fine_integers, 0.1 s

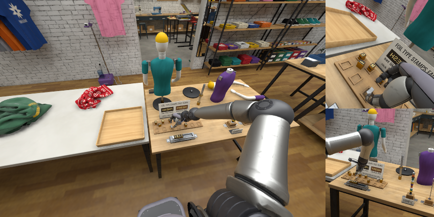R 528 -204 70, -7 31 -95, 98 19 -1, 18, tips 13 18 105, 13 61 106, 5 37 62, -9 34 55. Camera 128 -25 663, 67 -19 -72, -27 -96 0
52757,-20421,6965,-18308,-22098,-2896,1761,1321,1849,10469,1306,6067,10559,540,3674,6219,-855,3373,5535

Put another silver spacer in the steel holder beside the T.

53492,-20712,6092,-20935,-19785,-3575,1752,1306,1852,10469,1300,6057,10555,538,3631,6265,-855,3379,5456
